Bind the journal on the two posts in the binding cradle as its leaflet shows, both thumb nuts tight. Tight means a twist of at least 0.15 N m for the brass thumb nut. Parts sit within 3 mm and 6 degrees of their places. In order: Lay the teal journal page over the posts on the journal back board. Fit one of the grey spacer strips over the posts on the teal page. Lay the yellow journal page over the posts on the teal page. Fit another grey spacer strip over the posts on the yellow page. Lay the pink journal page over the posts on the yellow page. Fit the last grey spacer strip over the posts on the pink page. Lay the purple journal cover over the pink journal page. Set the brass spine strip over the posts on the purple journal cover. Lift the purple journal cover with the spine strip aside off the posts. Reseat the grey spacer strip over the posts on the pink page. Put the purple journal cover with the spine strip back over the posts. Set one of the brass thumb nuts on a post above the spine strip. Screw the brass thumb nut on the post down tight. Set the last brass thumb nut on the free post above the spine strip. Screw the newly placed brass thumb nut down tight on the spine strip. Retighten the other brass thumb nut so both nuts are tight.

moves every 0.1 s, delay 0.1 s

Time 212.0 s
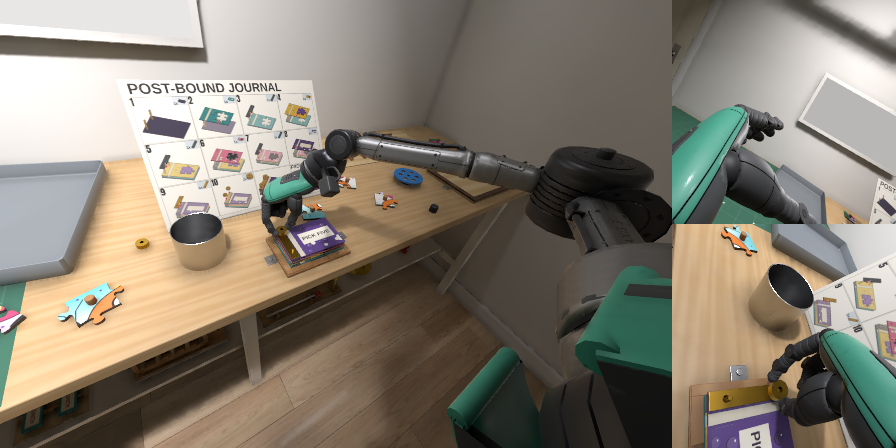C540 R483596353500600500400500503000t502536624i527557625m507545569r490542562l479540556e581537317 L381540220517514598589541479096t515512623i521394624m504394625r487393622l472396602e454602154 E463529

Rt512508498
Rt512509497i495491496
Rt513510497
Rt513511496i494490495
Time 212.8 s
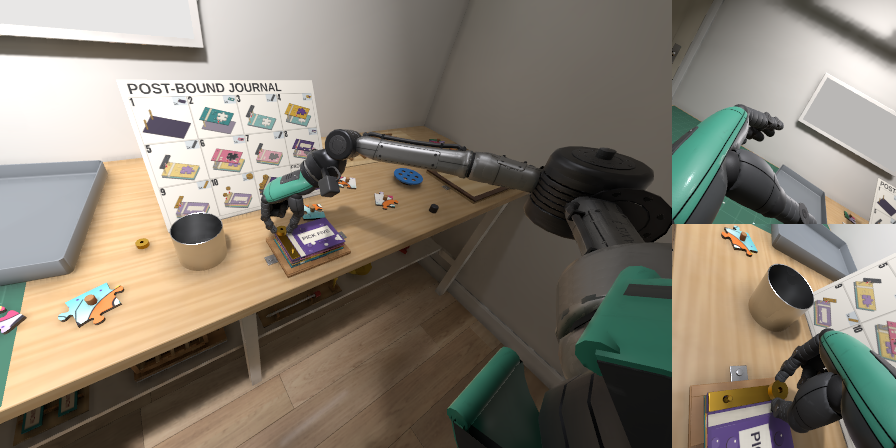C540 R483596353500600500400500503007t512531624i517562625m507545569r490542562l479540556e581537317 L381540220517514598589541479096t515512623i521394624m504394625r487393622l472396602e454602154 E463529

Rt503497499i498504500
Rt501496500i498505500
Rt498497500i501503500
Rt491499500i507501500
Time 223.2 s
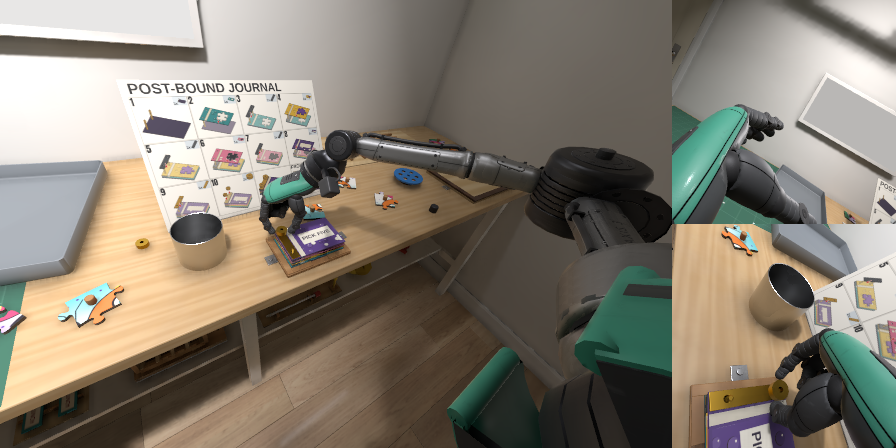C540 R483596353500600500400500503013t508528624i522566626m507545569r490542562l479540556e582537317 L381540220517514598589541479096t515512623i521394624m504394625r487393622l472396602e454602154 E463529

Rt502511499i500490498
Rt509513498i494488496
Rt510513498i493487496
Rt511508499i494491497
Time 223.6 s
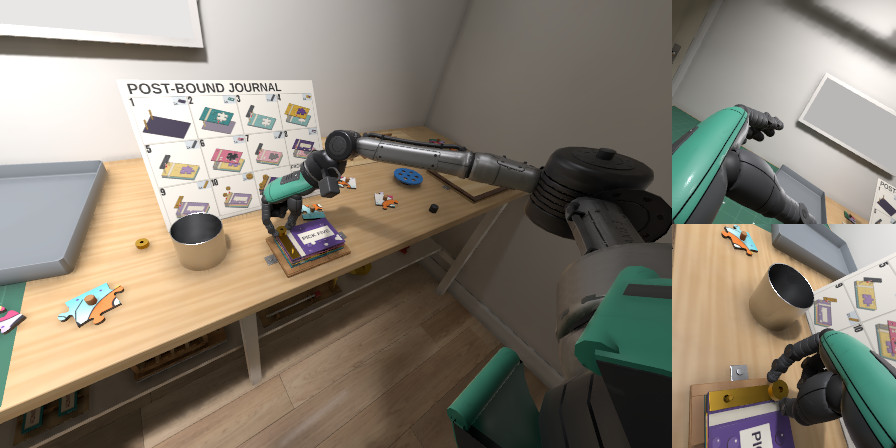C540 R483596353500600500400500503000t502536624i528557625m507545569r490542562l479540556e582537317 L381540220517514598589541479096t515512623i521394624m504394625r487393622l472396602e454602154 E463529

Rt511508499
Rt512509498i495491496
Rt513510497
Rt513511496i495490495
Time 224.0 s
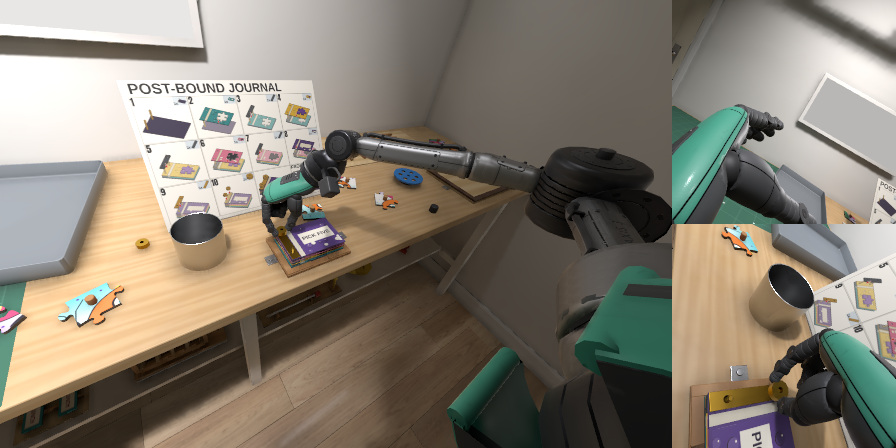C540 R483596353500600500400500503002t504535624i525558625m507545569r490542562l479540556e582537317 L381540220517514598589541479096t515512623i521394624m504394625r487393622l472396602e454602154 E463529

Rt513512495i495489495
Rt512513495i495488495
hold
Rt508515495
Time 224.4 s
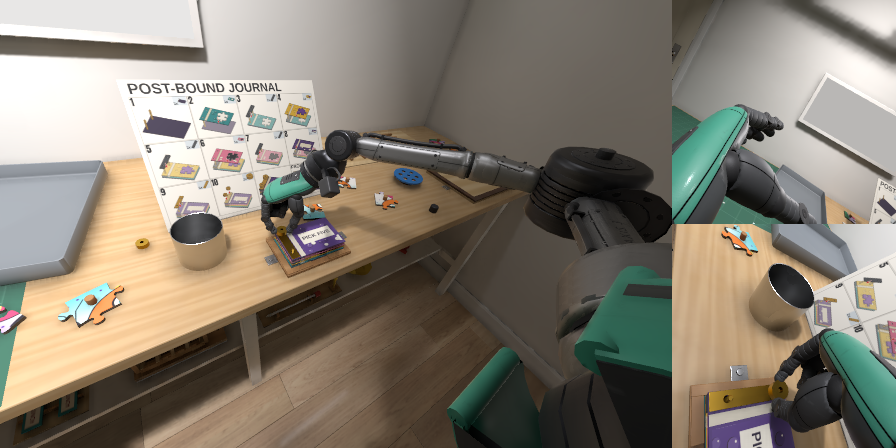C540 R483596353500600500400500503007t511531624i518562625m507545569r490542562l479540556e582537317 L381540220517514598589541479096t515512623i521394624m504394625r487393622l472396602e454602154 E463529

Rt503499499i499502500
Rt502496499i499505500
Rt500496500
Rt494498500i505502500
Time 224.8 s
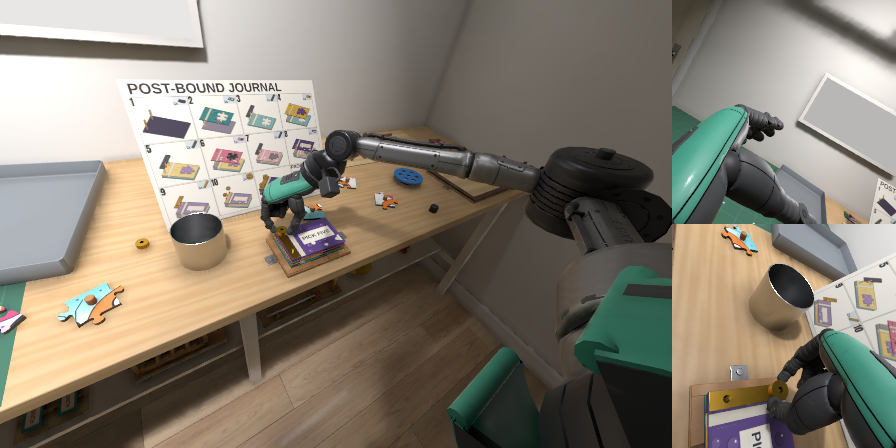C540 R483596353500600500400500503010t516529623i515564625m507545569r490542562l479540556e582537317 L381540220517514598589541479096t515512623i521394624m504394625r487393622l472396602e454602154 E463529

Rt488502500i511498500
Rt485506500i513495500
Rt489508500i510493500
Rt498509500i503492499
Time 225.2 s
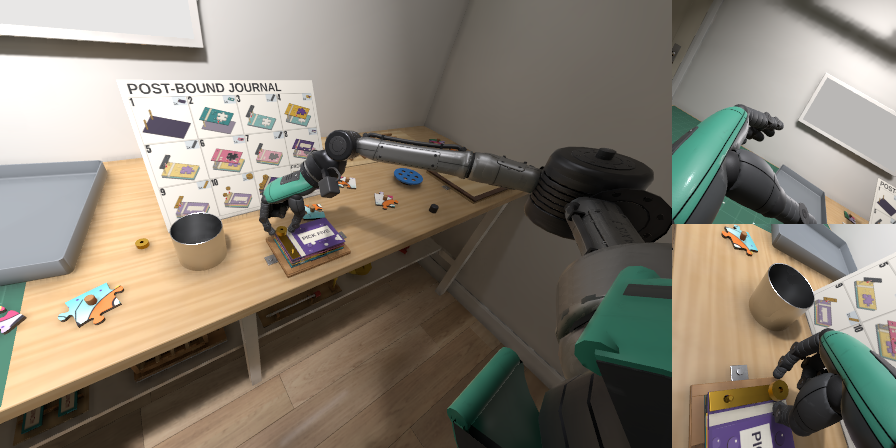C540 R483596353500600500400500503010t505529624i525564625m507545569r490542562l479540556e582537317 L381540220517514598589541479096t515512623i521394624m504394625r487393622l472396602e454602154 E463529

Rt507512499i496488497
Rt511513498i493486496
Rt512508499i494490497
Ri495491497
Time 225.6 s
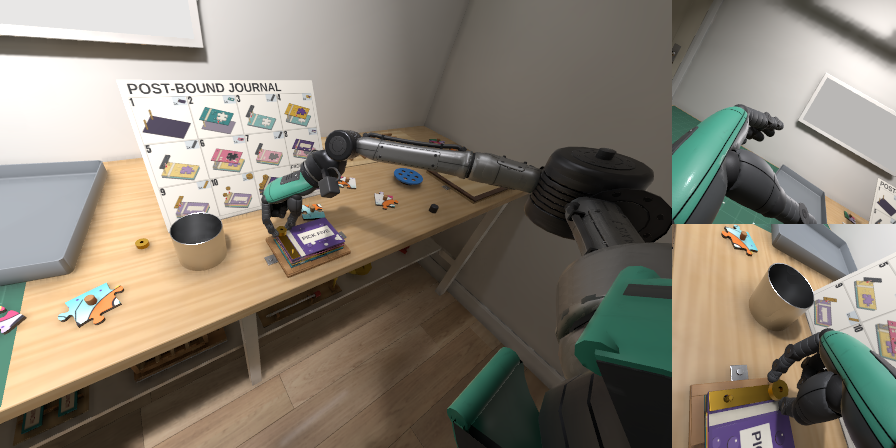C540 R483596353500600500400500503000t503536624i527557625m507545569r490542562l479540556e582537317 L381540220517514598589541479096t515512623i521394624m504394625r487393622l472396602e454602154 E463529

Rt512509498i495491496
Rt512510497i495491496
Rt512511496i494490495
Rt513512496
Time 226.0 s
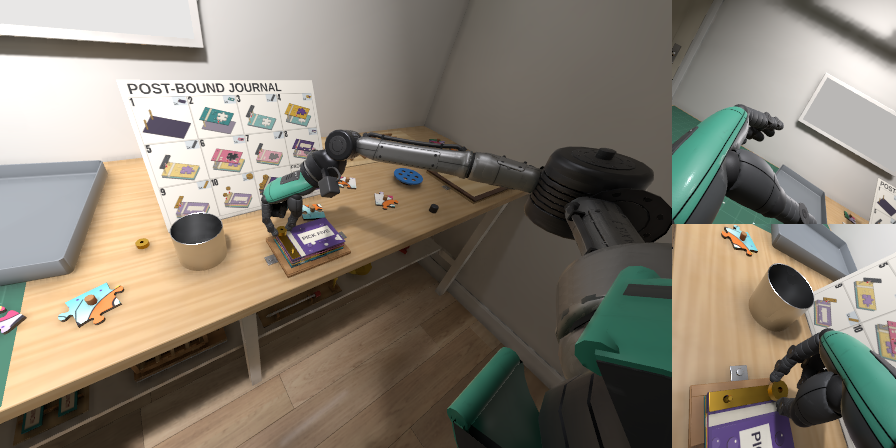C540 R483596353500600500400500503003t505534624i524559625m507545569r490542562l479540556e582537317 L381540220517514598589541479096t515512623i521394624m504394625r487393622l472396602e454602154 E463529

Rt512513495i495488495
Rt511514495
hold
Rt504500499i499501500
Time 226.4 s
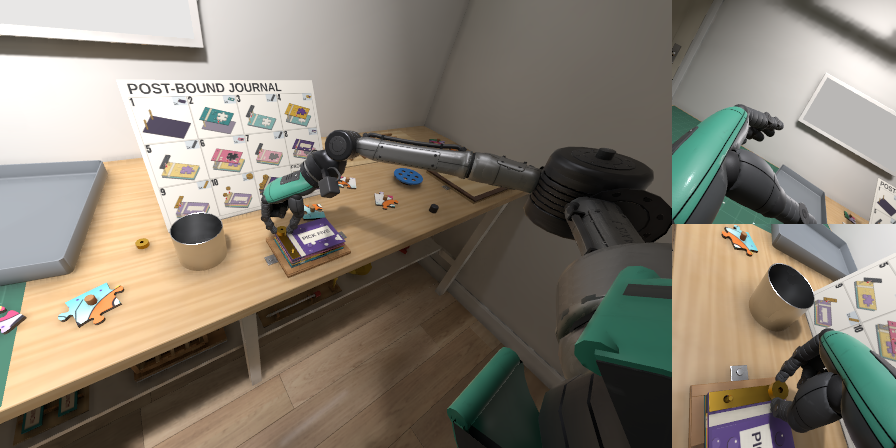C540 R483596353500600500400500503007t512531624i517562625m507545569r490542562l479540556e582537317 L381540220517514598589541479096t515512623i521394624m504394625r487393622l472396602e454602154 E463529

Rt502497499i499504500
Rt501496500i499505500
Rt497497500i502503500
R500500500t490500500i508500500
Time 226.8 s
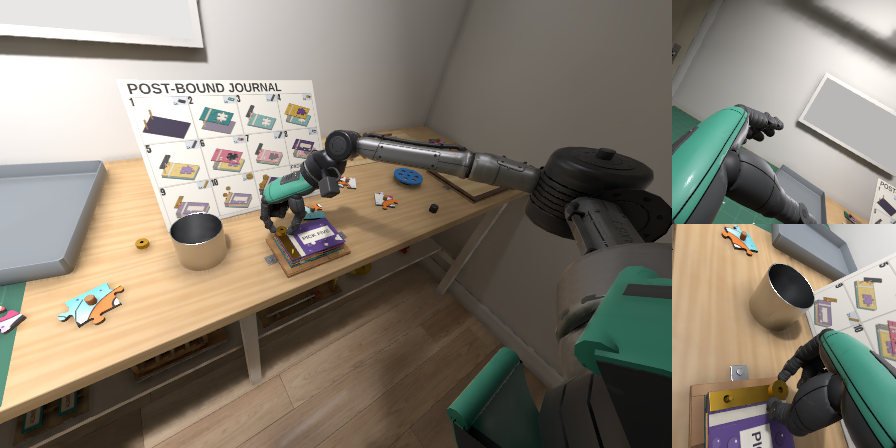C540 R483596353500600500400500503012t516528623i515565625m507545569r490542562l479540556e582537317 L381540220517514598589541479096t515512623i521394624m504394625r487393622l472396602e454602154 E463529

Rt486504500i513496500
Rt487507500i513493500
Rt494509500i506492499
Rt503511499i498490498
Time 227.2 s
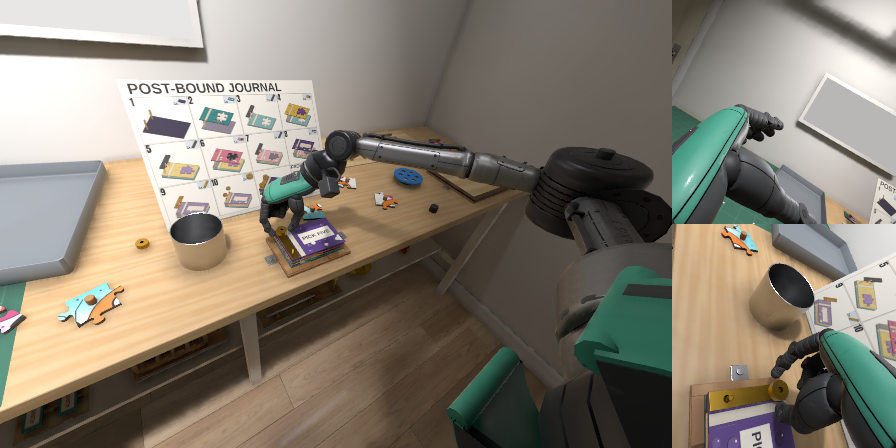C540 R483596353500600500400500503009t502530624i528563625m507545569r490542562l479540556e581537317 L381540220517514598589541479096t515512623i521394624m504394625r487393622l472396602e454602154 E463529

Rt510513498i493487496
Rt513509499i494490497
hold
Ri495491496
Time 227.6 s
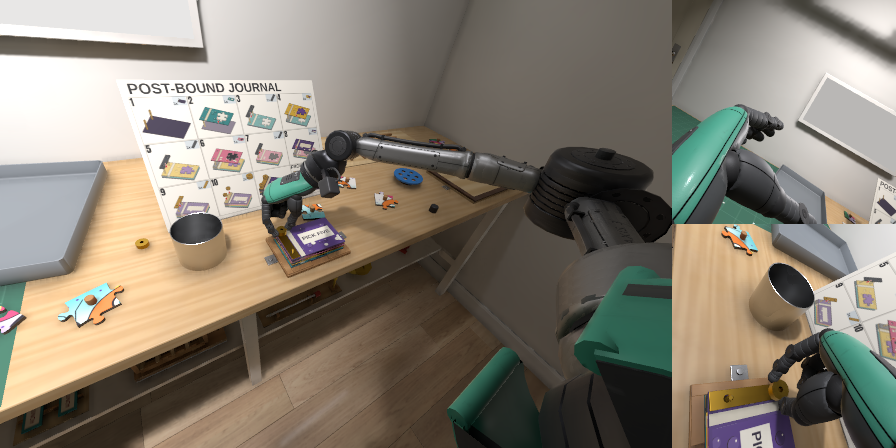C540 R483596353500600500400500503000t503536624i527557625m507545569r490542562l479540556e581537317 L381540220517514598589541479096t515512623i521394624m504394625r487393622l472396602e454602154 E463529

Rt512509497
Ri494490496
Rt513511496
Ri495489495
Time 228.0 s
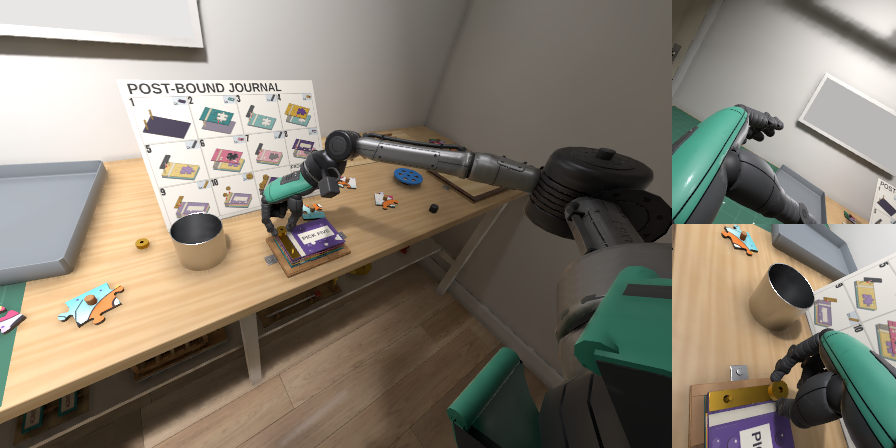C540 R483596353500600500400500503003t506533624i524559625m507545569r490542562l479540556e581537317 L381540220517514598589541479096t515512623i521394624m504394625r487393622l472396602e454602154 E463529

Rt512514495i496488495
hold
Rt505500499i498501500
Rt503498499i499503500
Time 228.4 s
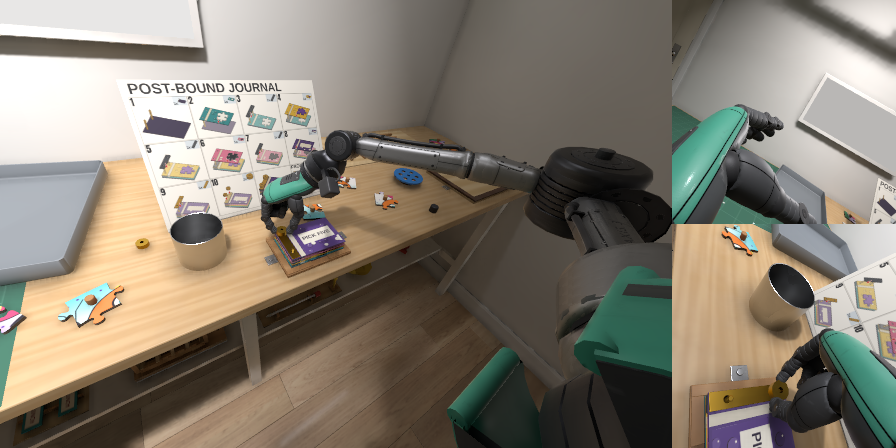C540 R483596353500600500400500503007t514531624i516562625m507545569r490542562l479540556e581537317 L381540220517514598589541479096t515512623i521394624m504394625r487393622l472396602e454602154 E463529

Rt501496499i499505500
Rt499497500i500504500
Rt493499500i506501500
Rt487503500i512497500
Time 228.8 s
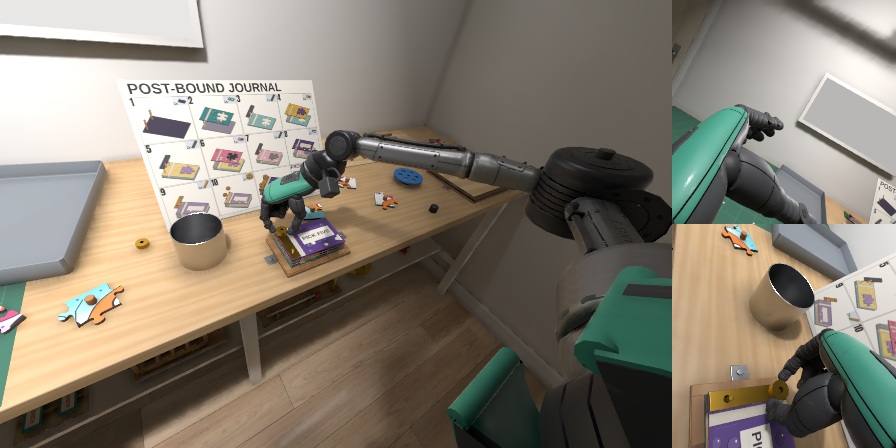C540 R483596353500600500400500503013t516527623i515567625m507545569r490542562l479540556e581537317 L381540220517514598589541479096t515512623i521394624m504394625r487393622l472396602e454602154 E463529

Rt485507500i513493500
Rt490508500i508493499
Rt500510500i501491499
Rt508512499i495488497
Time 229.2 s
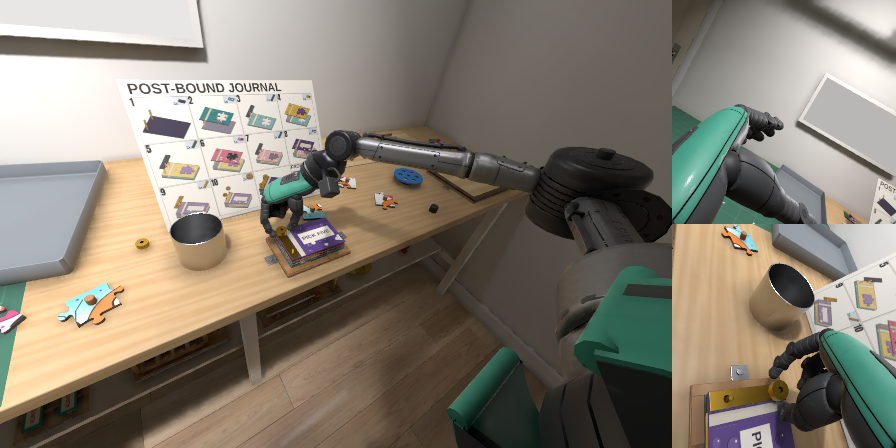C540 R483596353500600500400500503006t500532624i529561625m507545569r490542562l479540556e581537317 L381540220517514598589541479096t515512623i521394624m504394625r487393622l472396602e454602154 E463529

Rt511513498i493487496
Rt512508499i495491497
hold
Rt512509498i495491496
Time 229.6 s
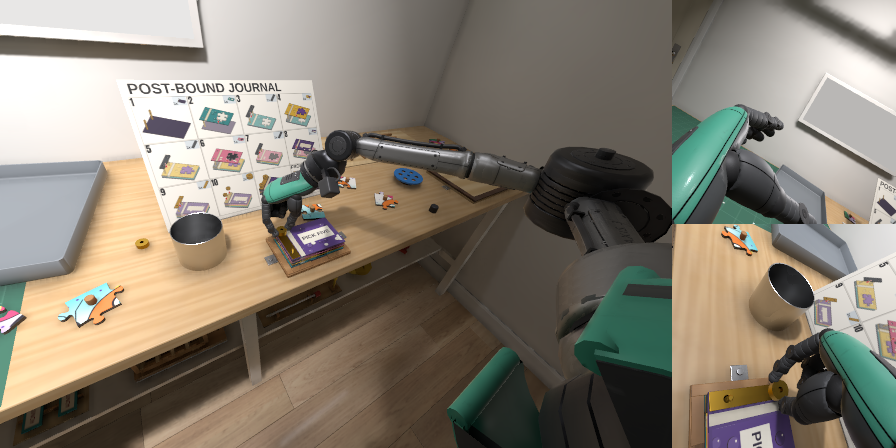C540 R483596353500600500400500503000t503536624i526558625m507545569r490542562l479540556e581537317 L381540220517514598589541479096t515512623i521394624m504394625r487393622l472396602e454602154 E463529

Rt512509497
Rt513510496i494490495
Rt513512495i495489495
Rt512513495i495488495
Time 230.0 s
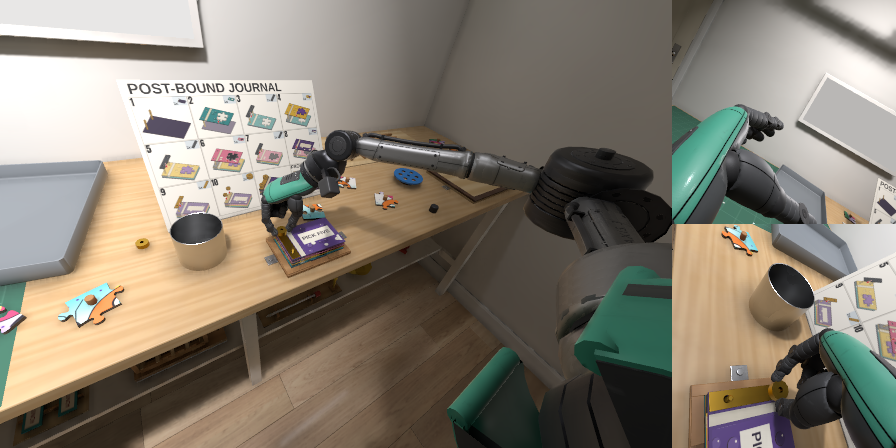C540 R483596353500600500400500503004t506533624i523560625m507545569r490542562l479540556e581537317 L381540220517514598589541479096t515512623i521394624m504394625r487393622l472396602e454602154 E463529

Rt511514495
Rt509515495i499487496
Rt503499499i499502500
Rt501496500i499505500
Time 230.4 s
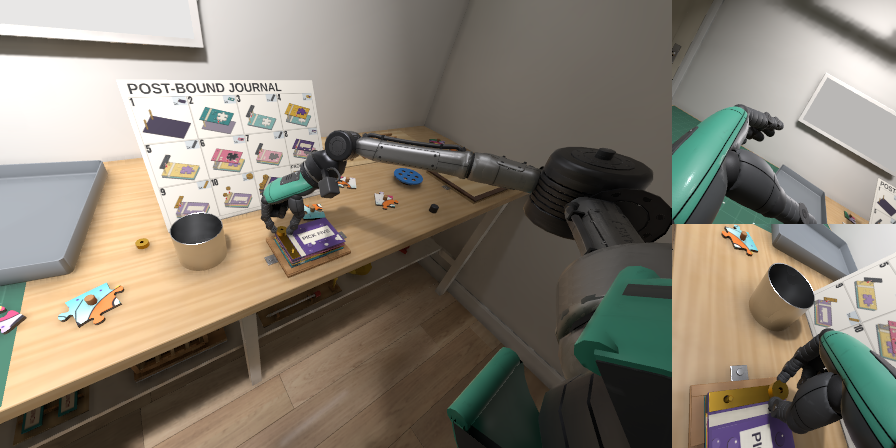C540 R483596353500600500400500503008t515531624i515562625m507545569r490542562l479540556e582537317 L381540220517514598589541479096t515512623i521394624m504394625r487393622l472396602e454602154 E463529

hold
Rt496498500i504503500
Rt489501500i509499500
Rt485505500i513495500
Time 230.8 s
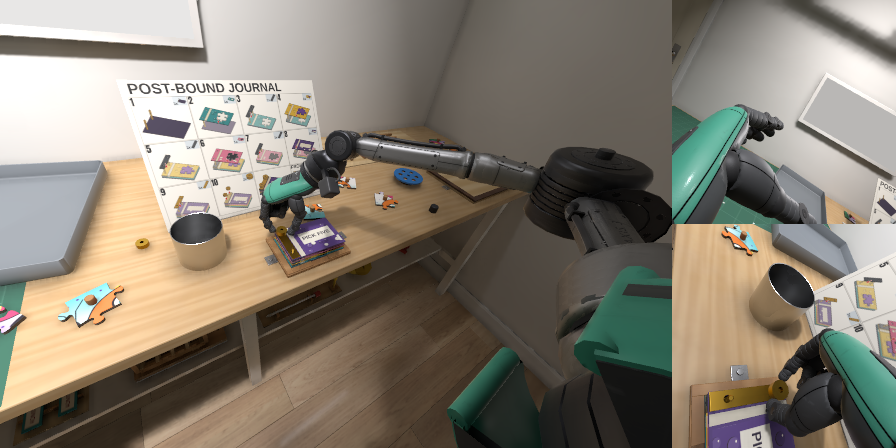C540 R483596353500600500400500503013t515527624i516567625m507545569r490542562l479540556e581537317 L381540220517514598589541479096t515512623i521394624m504394625r487393622l472396602e454602154 E463529

Rt487507500i511493500
Rt496509499i505492499
Rt505512499i497489498
Rt511513498i494487496
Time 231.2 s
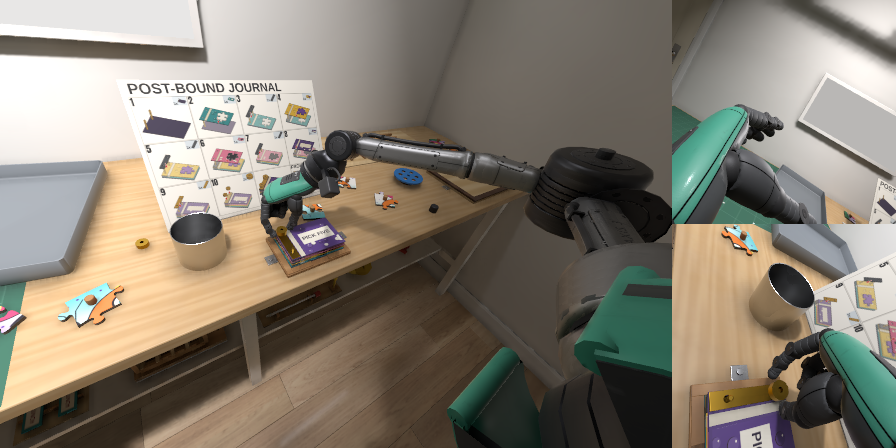C540 R483596353500600500400500503004t500534624i529560625m507545569r490542562l479540556e581537317 L381540220517514598589541479096t515512623i521394624m504394625r487393622l472396602e454602154 E463529

Rt512509499i494490497
Rt512508499
Rt512508498i495491496
Ri495490496
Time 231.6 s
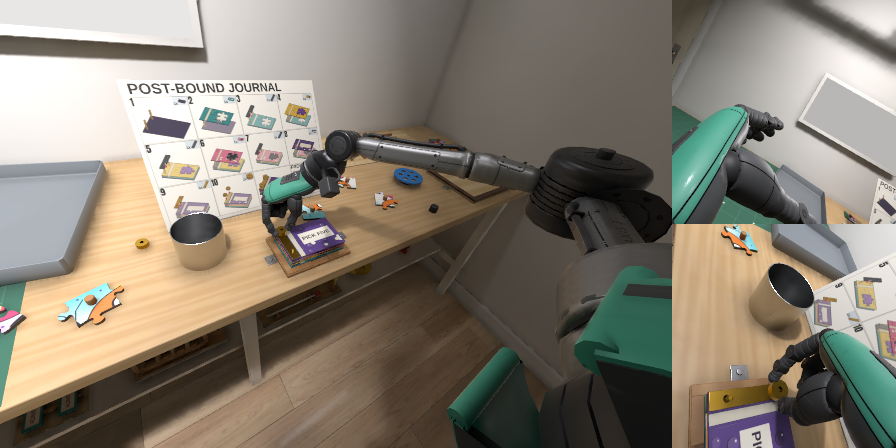C540 R483596353500600500400500503001t504536624i526558625m507545569r490542562l479540556e581537317 L381540220517514598589541479096t515512623i521394624m504394625r487393622l472396602e454602154 E463529

Rt512510496i494490495
Rt512512496i494490495
Rt513513495i495489495
Ri497488496
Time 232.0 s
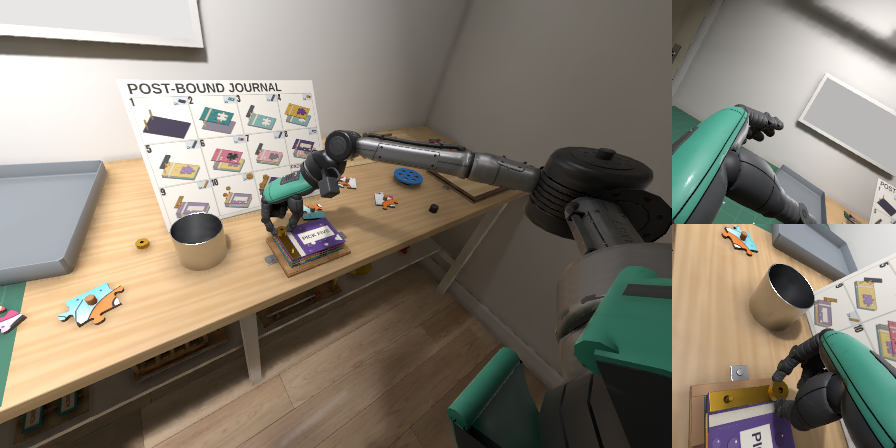C540 R483596353500600500400500503005t508532624i521561625m507545569r490542562l479540556e581537317 L381540220517514598589541479096t515512623i521394624m504394625r487393622l472396602e454602154 E463529

Rt510515495
Rt504500500i498501500
Rt502497500i498503500
Rt502496500i499505500
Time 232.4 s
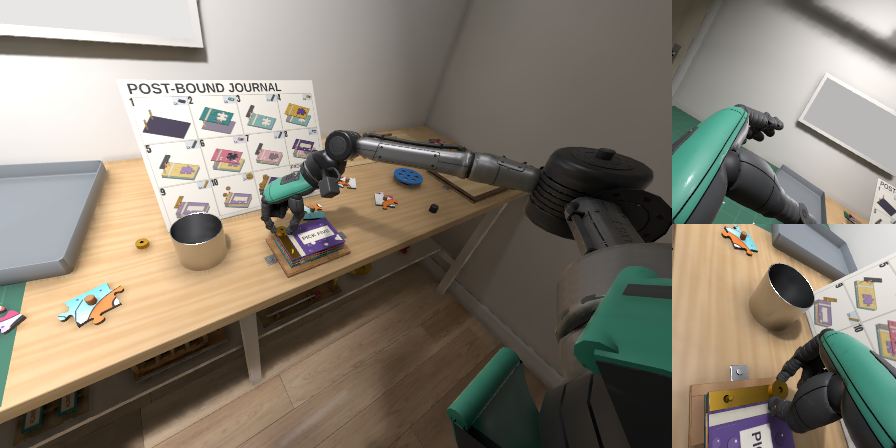C540 R483596353500600500400500503008t515531624i516563625m507545569r490542562l479540556e581537317 L381540220517514598589541479096t515512623i521394624m504394625r487393622l472396602e454602154 E463529

Rt498497500i501503500
R500500500t491499500i507501500
Rt486503500i512496500
Rt486507500i513493500
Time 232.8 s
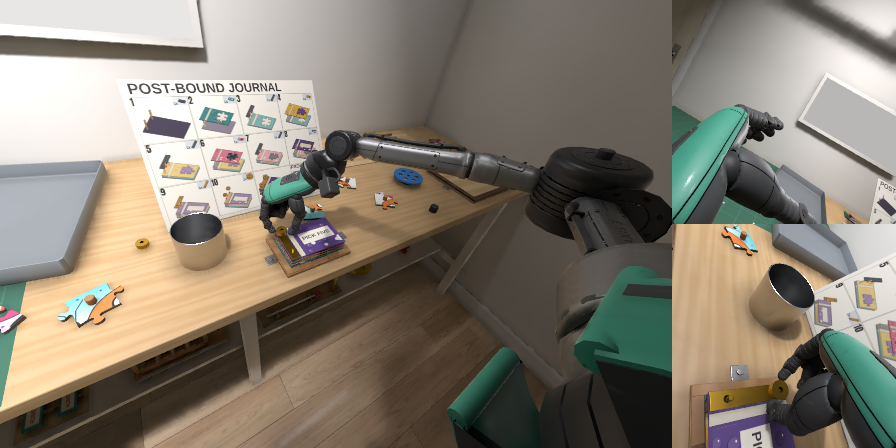C540 R483596353500600500400500503014t513527624i517567625m507545569r490542562l479540556e581537317 L381540220517514598589541479096t515512623i521394624m504394625r487393622l472396602e454602154 E463529

Rt493508499i508492499
Rt502511499i500490498
Rt509513498i494488496
Rt511513498i493487496
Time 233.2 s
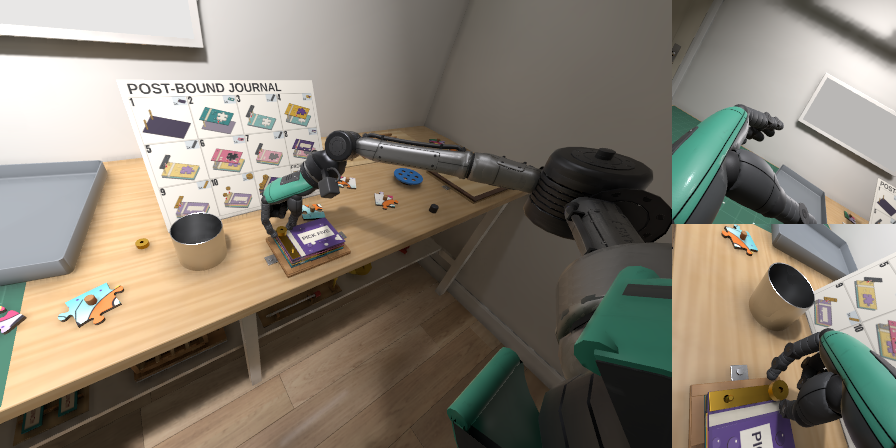C540 R483597353500600500400500503001t501535624i529558625m507545569r490542562l479540556e581537317 L381540220517514598589541479096t515512623i521394624m504394625r487393622l472396602e454602154 E463529

Rt511508499i494491497
Rt511508499
Rt512509498i495491496
Rt512510497i495491496
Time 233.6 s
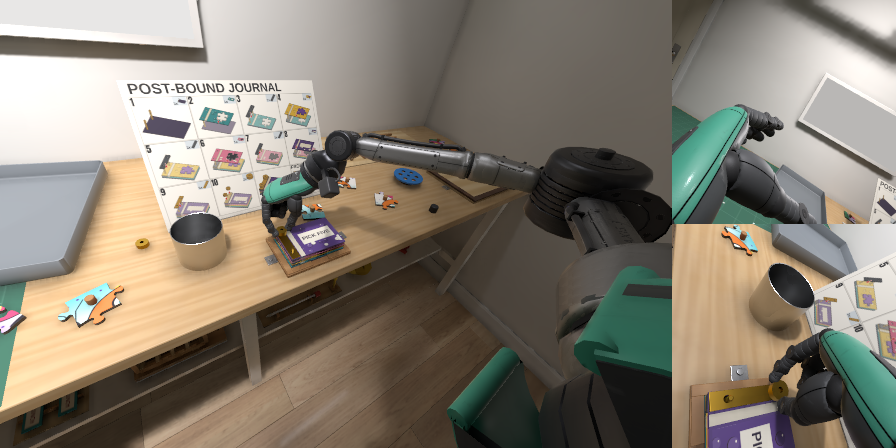C540 R483596353500600500400500503001t504535624i525558625m507545569r490542562l479540556e581537317 L381540220517514598589541479096t515512623i521394624m504394625r487393622l472396602e454602154 E463529

Rt513511496i495490495
Rt513512495i495489495
Ri496488495
Rt510515495
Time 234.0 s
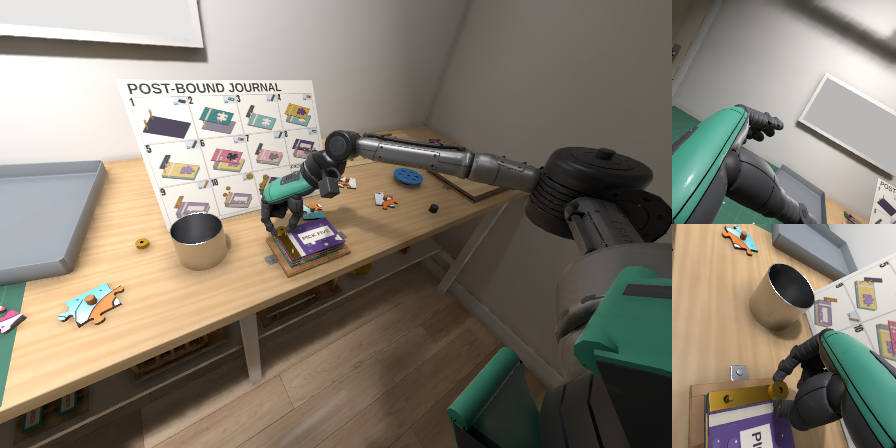C540 R483596353500600500400500503006t509532624i520561625m507545569r490542562l479540556e581537317 L381540220517514598589541479096t515512623i521394624m504394625r487393622l472396602e454602154 E463529

Rt508515495i499487496
Rt503499499i498503500
Rt502496499i498505500
Rt500496500i500505500
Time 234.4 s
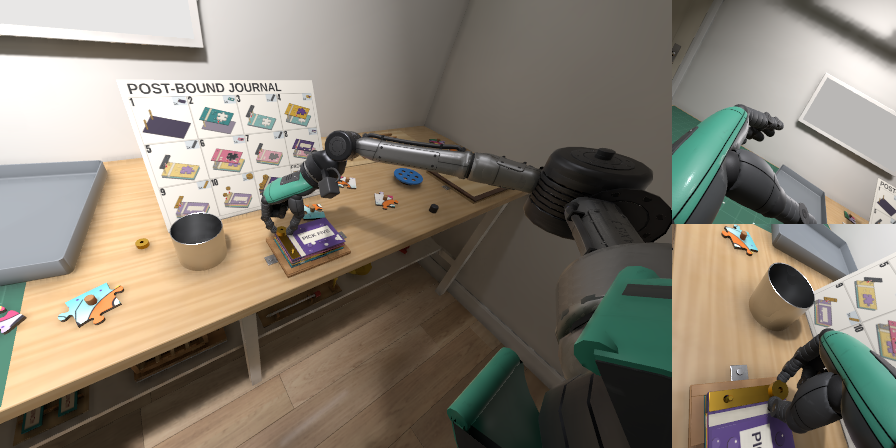C540 R483597353500600500400500503008t515530624i515563625m507545569r490542562l479540556e581537317 L381540220517514598589541479096t515512623i521394624m504394625r487393622l472396602e454602154 E463529

Rt495498500i505502500
Rt488502500i511498500
Rt485506500i513494500
Rt489508500i510493500
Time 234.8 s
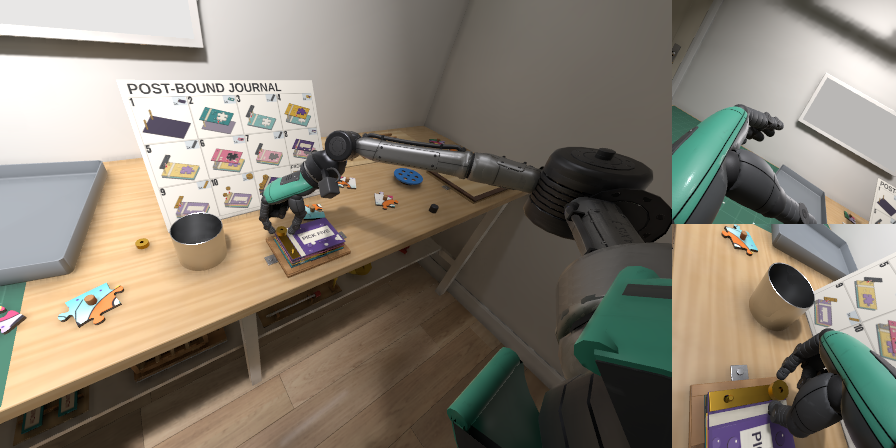C540 R483597353500600500400500503013t510527624i520566625m507545569r490542562l479540556e581537317 L381540220517514598589541479096t515512623i521394624m504394625r487393622l472396602e454602154 E463529

Rt498509500i503492499
Rt507512499i496489497
Rt511513498i493486496
Rt512508499i494490497
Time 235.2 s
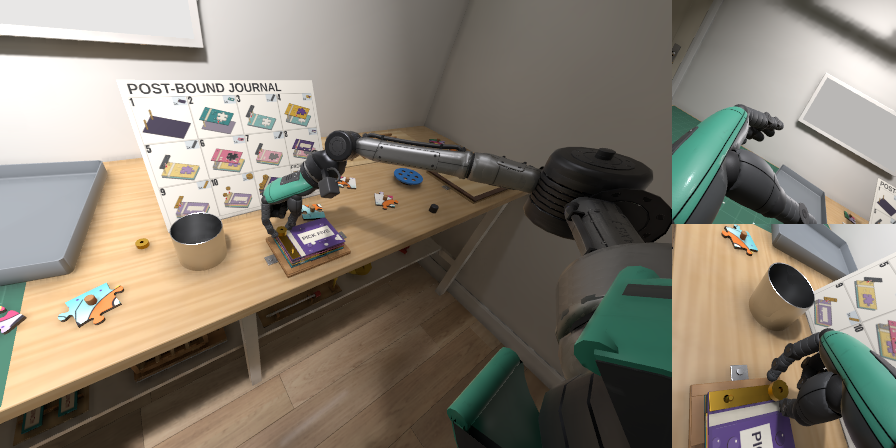C540 R483596353500600500400500503000t502536624i528557625m507545569r490542562l479540556e581537317 L381540220517514598589541479096t515512623i521394624m504394625r487393622l472396602e454602154 E463529

Ri495491497
Rt512509498i495491496
Rt512510497i495491496
Rt512511496i494490495
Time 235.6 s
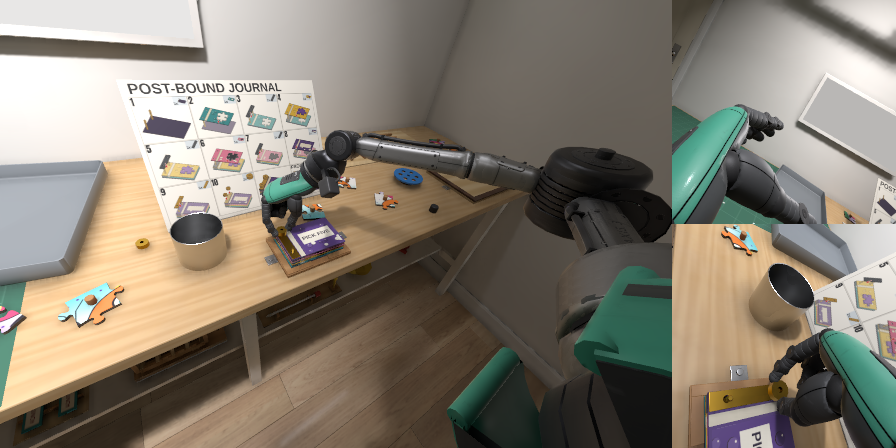C540 R483596353500600500400500503002t504535624i525558625m507545569r490542562l479540556e581537317 L381540220517514598589541479096t515512623i521394624m504394625r487393622l472396602e454602154 E463529

Rt513512496
Rt512513495i495488495
Rt511514495
hold
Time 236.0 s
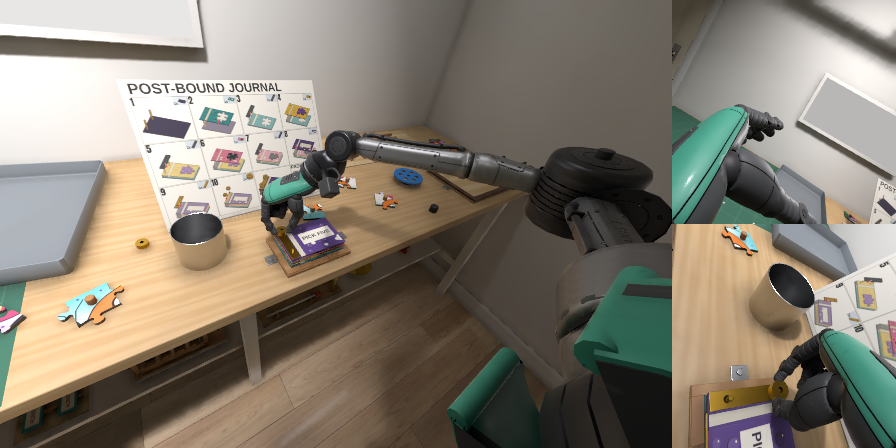C540 R483596353500600500400500503007t510531624i519562625m507545569r490542562l479540556e581537317 L381540220517514598589541479096t515512623i521394624m504394625r487393622l472396602e454602154 E463529

Rt504500499i499501500
Rt502497499i499504500
Rt501496500i499505500
Rt497497500i502503500
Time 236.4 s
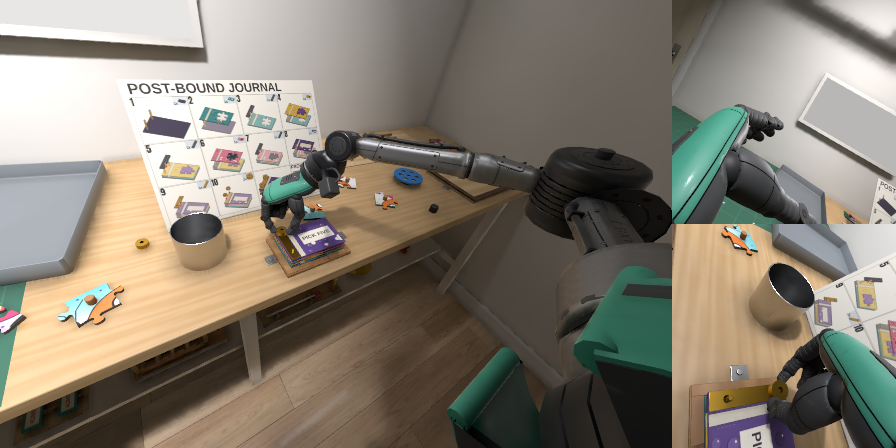C540 R483597353500600500400500503010t516529624i515564625m507545569r490542562l479540556e581537317 L381540220517514598589541479096t515512623i521394624m504394625r487393622l472396602e454602154 E463529

R500500500t490500500i508500500
Rt486505500i513496500
Rt487507500i513493500
Rt494508500i506492499
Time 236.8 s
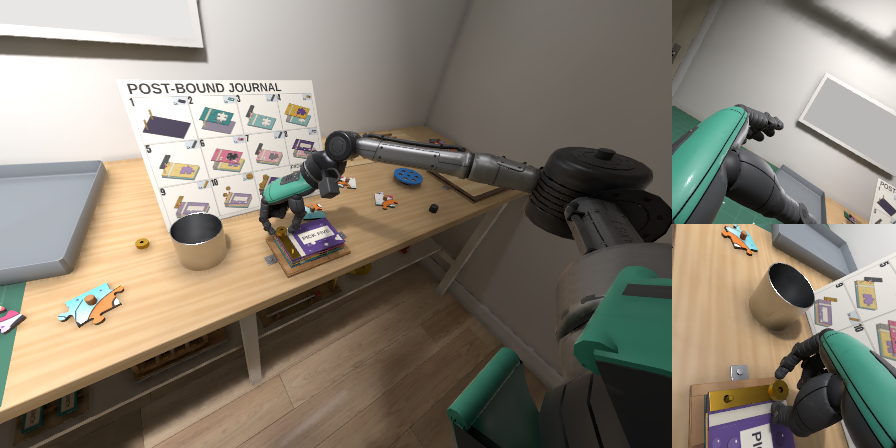C540 R483597353500600500400500503012t507528624i523565625m507545569r490542562l479540556e581537317 L381540220517514598589541479096t515512623i521394624m504394625r487393622l472396602e454602154 E463529

Rt503511499i498490498
Rt510513498i493487496
Rt513509499i494490497
hold
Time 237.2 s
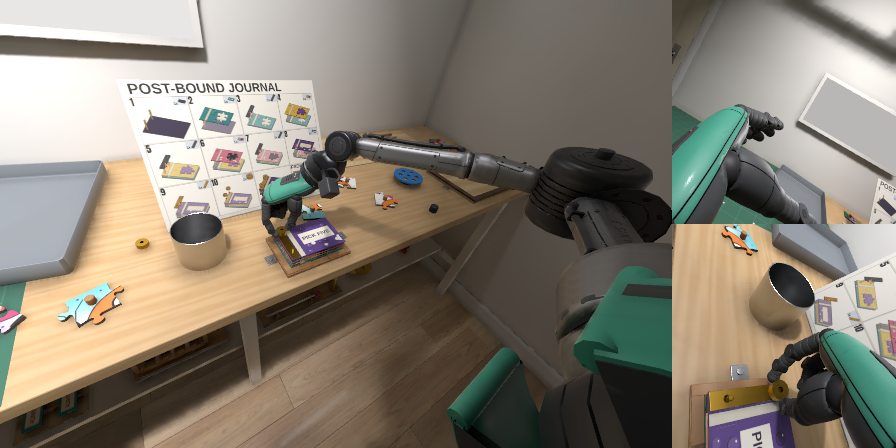C540 R483597353500600500400500503000t502536624i528557625m507545569r490542562l479540556e581537317 L381540220517514598589541479096t515512623i521394624m504394625r487393622l472396602e454602154 E463529

Ri495491496
Rt512509497i495491496
Ri494490496
Rt513511496i495490496
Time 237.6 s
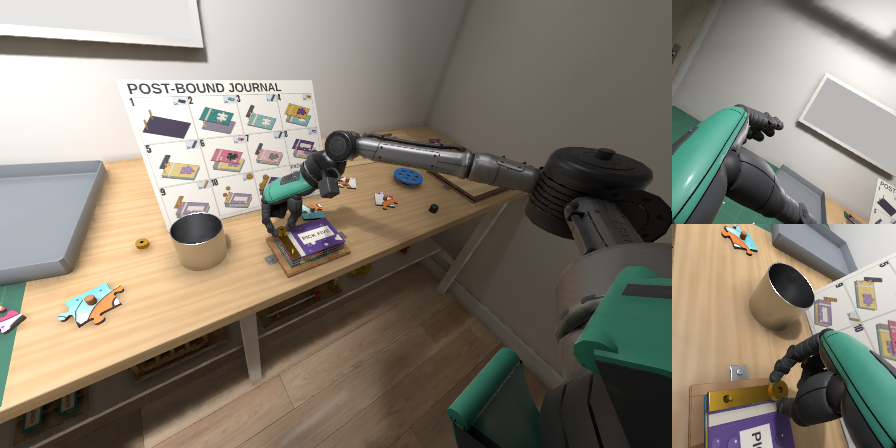C540 R483597353500600500400500503002t505534624i525559625m507545569r490542562l479540556e581537317 L381540220517514598589541479096t515512623i521394624m504394625r487393622l472396602e454602154 E463529

Rt512513495i495489495
Rt511514495i496488495
Rt510515495
Rt505500500i498501500
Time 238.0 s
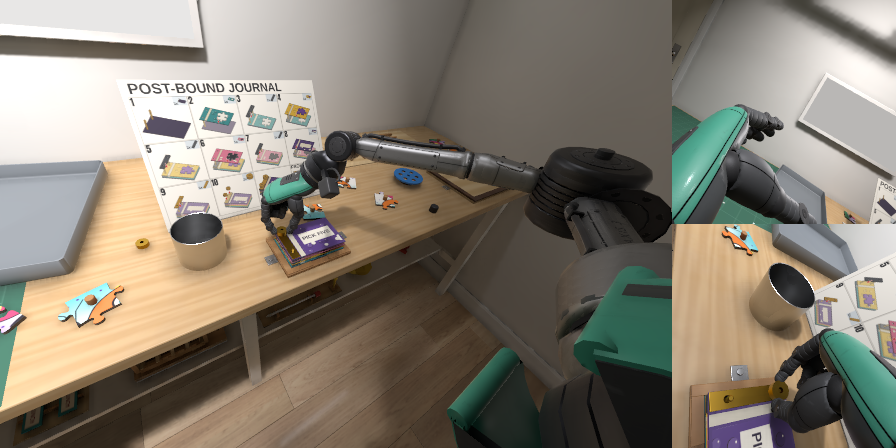C540 R483597353500600500400500503007t511531624i517562625m507545569r490542562l479540556e581537317 L381540220517514598589541479096t515512623i521394624m504394625r487393622l472396602e454602154 E463529

Rt503498499i499503500
Rt502496499i500505500
Rt499497500
Rt493499500i506502500
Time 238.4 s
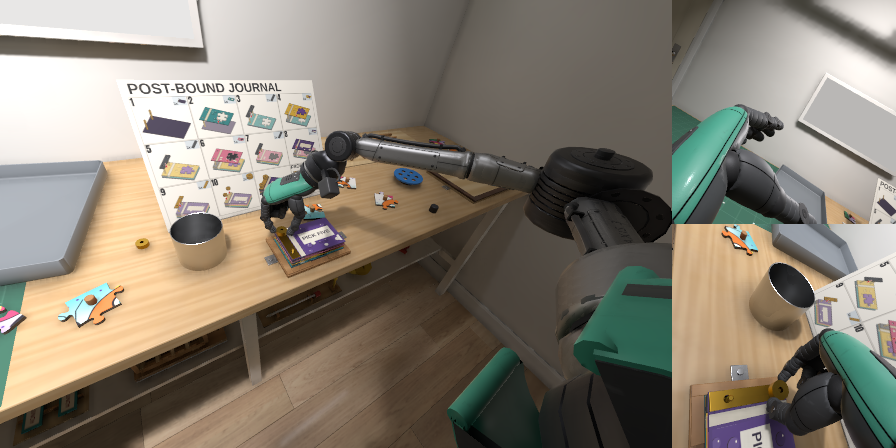C540 R483597353500600500400500503011t516528623i515565625m507545569r490542562l479540556e581537317 L381540220517514598589541479096t515512623i521394624m504394625r487393622l472396602e454602154 E463529

Rt487503500i511497500
Rt485507500i513494500
Rt491508500i509492500
Rt499510500i501491499
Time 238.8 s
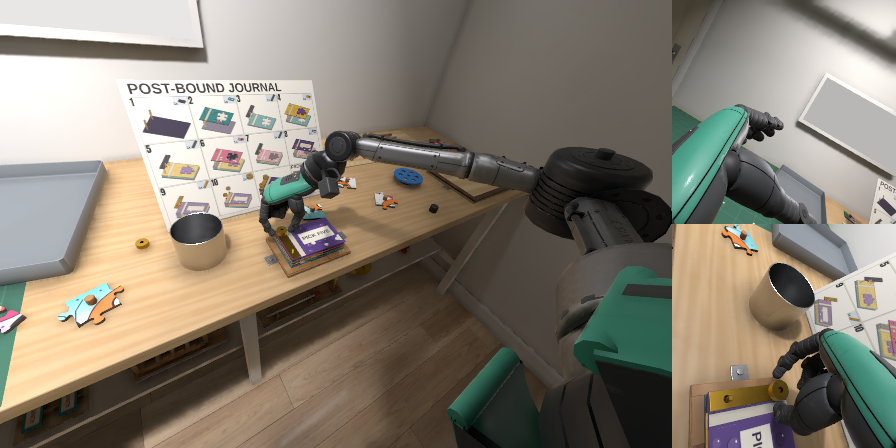C540 R483597353500600500400500503010t504529624i526564625m507545569r490542562l479540556e581537317 L381540220517514598589541479096t515512623i521394624m504394625r487393622l472396602e454602154 E463529

Rt508512499i495488497
Rt511513498i493487496
Rt512509499i495491497
hold
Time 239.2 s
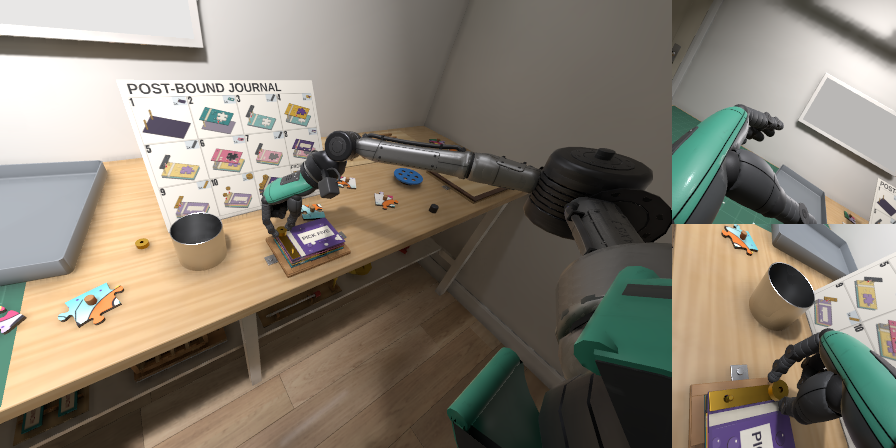C540 R483597353500600500400500503000t503536624i527557625m507545569r490542562l479540556e581537317 L381540220517514598589541479096t515512623i521394624m504394625r487393622l472396602e454602154 E463529

Rt512509498i495491496
Rt512510497i494491496
Rt513510496i494490495
Rt513512495i495489495
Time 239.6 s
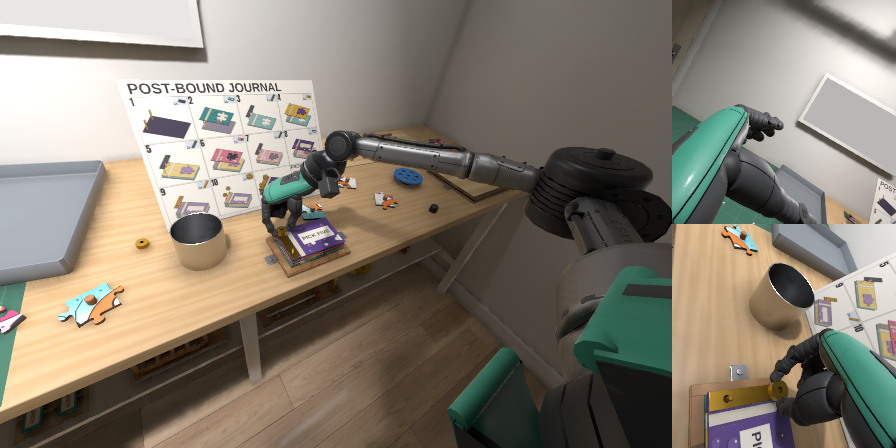C540 R483597353500600500400500503003t505534624i524559625m507545569r490542562l479540556e581537317 L381540220517514598589541479096t515512623i521394624m504394625r487393622l472396602e454602154 E463529

Rt512513495i496488495
Rt511515495
hold
Rt503500499i499502500
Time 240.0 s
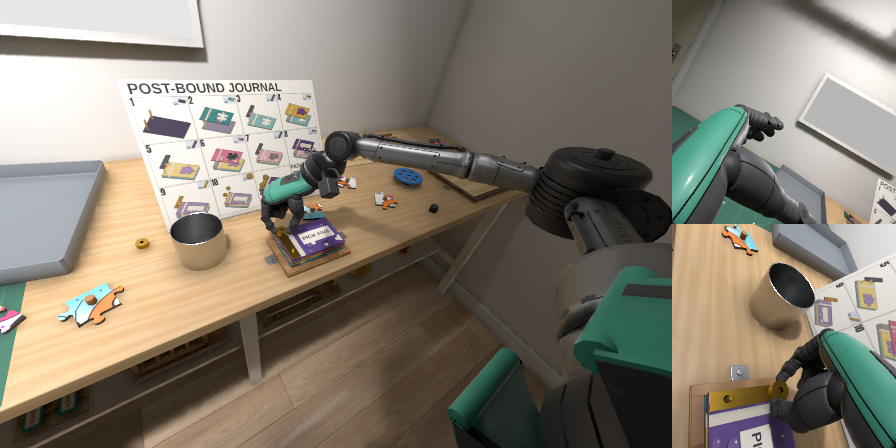C540 R483597353500600500400500503007t513531624i516562625m507545569r490542562l479540556e581537317 L381540220517514598589541479096t515512623i521394624m504394625r487393622l472396602e454602154 E463529

Rt502496499i499505500
Rt500496499i499505500
Rt495498500i503503500
Rt489501500i510499500
